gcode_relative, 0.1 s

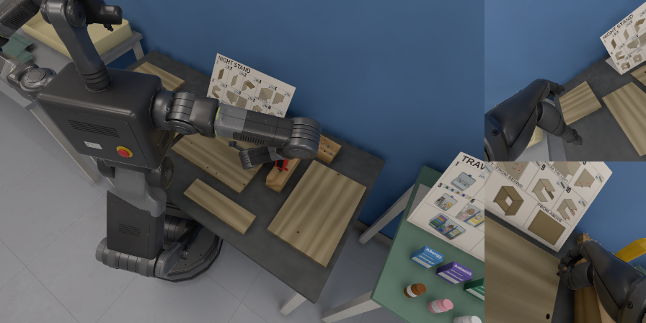R 235 -435 45, 22 -6 -97, 88 -42 22, 0, tips 15 41 123, 24 55 125, 6 53 124, -10 42 58, -22 41 53. L 362 265 450, 0 0 -100, -94 34 0, 96, tips 15 12 123, 21 -106 124, 4 -106 125, -13 -107 122, -28 -104 102. Base. Camera -484 -499 1050, 55 13 -83, 23 -97 0

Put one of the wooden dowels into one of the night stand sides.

G4 P0
